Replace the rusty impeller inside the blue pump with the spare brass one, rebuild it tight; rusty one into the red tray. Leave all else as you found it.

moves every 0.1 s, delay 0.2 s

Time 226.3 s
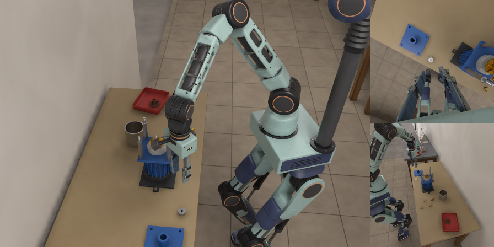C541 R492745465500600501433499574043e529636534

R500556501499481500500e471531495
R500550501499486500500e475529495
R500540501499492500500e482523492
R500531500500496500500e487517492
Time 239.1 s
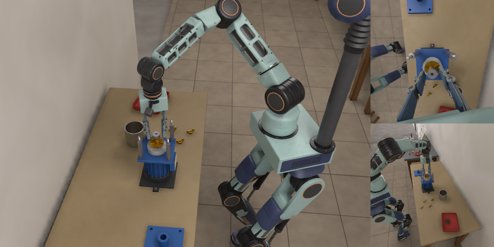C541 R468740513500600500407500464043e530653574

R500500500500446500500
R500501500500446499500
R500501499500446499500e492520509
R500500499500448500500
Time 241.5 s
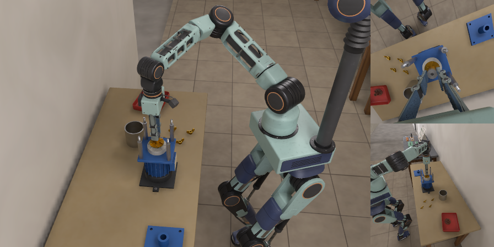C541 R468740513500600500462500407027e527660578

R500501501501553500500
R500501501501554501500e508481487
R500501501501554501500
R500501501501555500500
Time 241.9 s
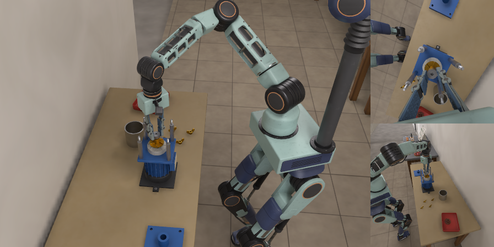C541 R468740513500600499411500454027e529654575

R500501501501554500500e507481483
R500501501501554500500
R500501501502554500500e507483482
R500500501502554500500
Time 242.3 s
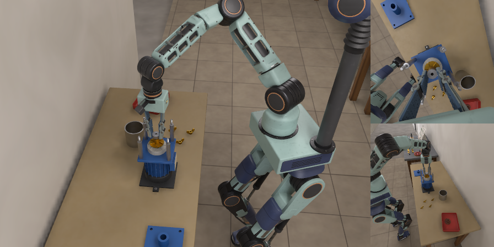C541 R468740513500600499406501534027e533646568

R500500501501554500500
R500500501501554500500e506485480
R500500501502554500500
R500500501502554500500e505488481
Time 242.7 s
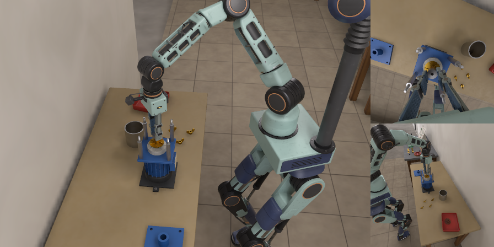C541 R468740513500600499460501592027e536639560

R500500501502554500500
R500500502502554500500
R500500502502554500500e505492481
R500500502502554500500
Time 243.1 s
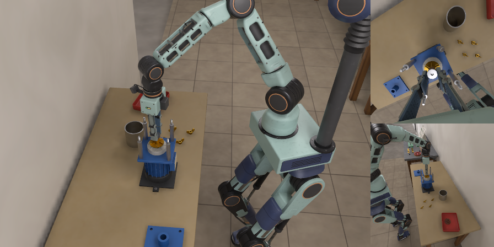C541 R468740513500600499548501588027e539632550

R500500502502555500500
R500500502502554500500e502495485
R500499502502554500500
R500499502501553499500
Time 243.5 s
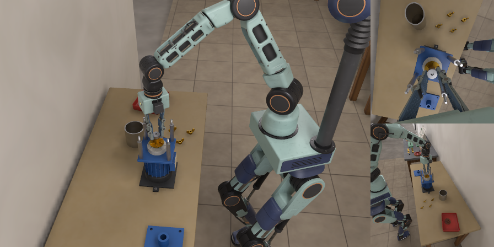C541 R468740513499600499594501534027e541630544

R500499502501554499500
R500499502501554500500e501497488
R500499502501553500500
R500499502501546499500
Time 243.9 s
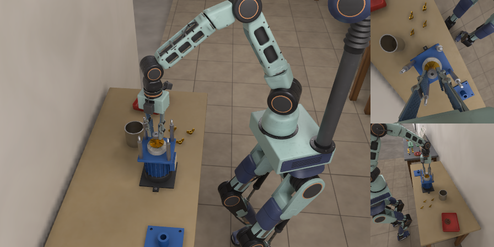C541 R468741513499600499584500446027e542628537

R500499502501537499516
R500499502501521500500
hold
hold
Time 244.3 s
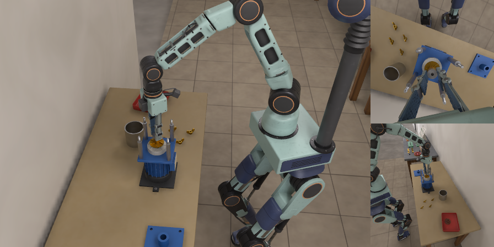C541 R468740513499600500544500410035e543627533

R500501499500497499500
R500500499500483499500
R500500500500466500500e498502509
R500500500500455500500
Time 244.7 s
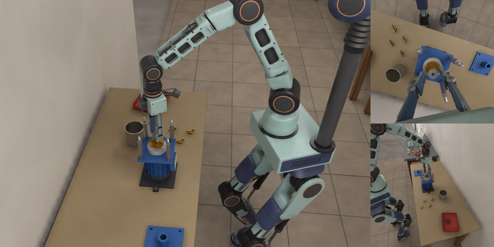C541 R468740513500600500554500416043e542627534

R500501500500449500500
R500501500500447499500e497504513
R501500500500446499500
R500500500499446500500
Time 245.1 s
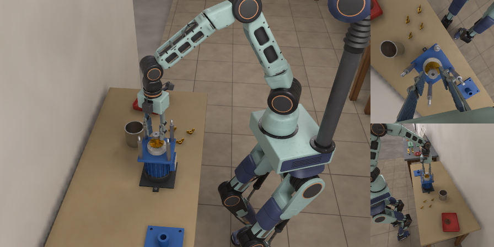C541 R468741513500600500596500473043e541628539

R500500499499447500500e497505516
R500501500500446499500
R500500501500446499500
R500500500500446499500e495507517
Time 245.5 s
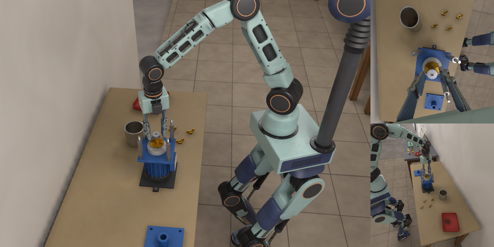C541 R468740513500600500590500543043e541630543

R500500500500446500500
R500501500499445500500
R500501500500446499500e494512520
R500500500500447499500
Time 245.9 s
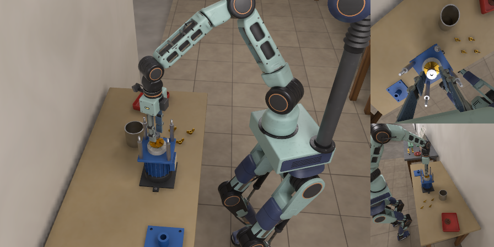C541 R468740513500600500530500595043e539633550

R500500500500447499500
R500500500500446500500e493514520
R500501499499447499500
R500501500499447499500
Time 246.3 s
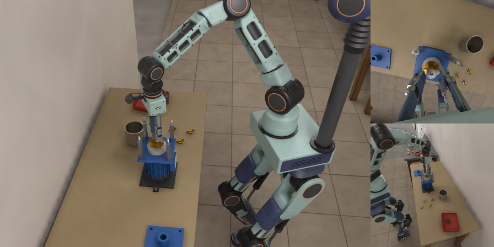C541 R468740513500600500451500587043e536638558

R500501500500446500500e493517518
R500500500500446500500
R500500500500447499500
R500500499500446499500e491520515
